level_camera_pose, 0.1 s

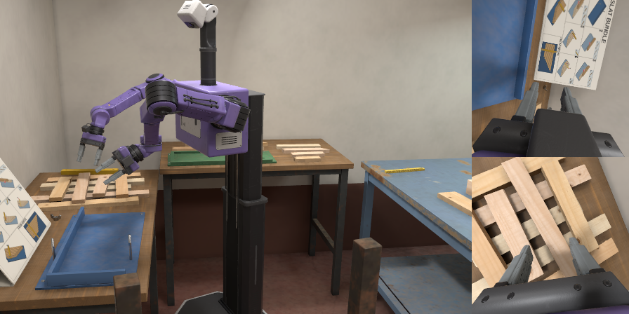R -648 586 1988, -22 91 -36, -97 -20 10, 66. L -469 522 1590, -77 47 -43, -50 -87 -6, 42. Base. Camera 1530, 0 27 96, 100 -1 0
R338646747478591464403480510066 L383630648423547457450413494042 B500500500

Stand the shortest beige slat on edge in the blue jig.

R347649745493594467401491495066
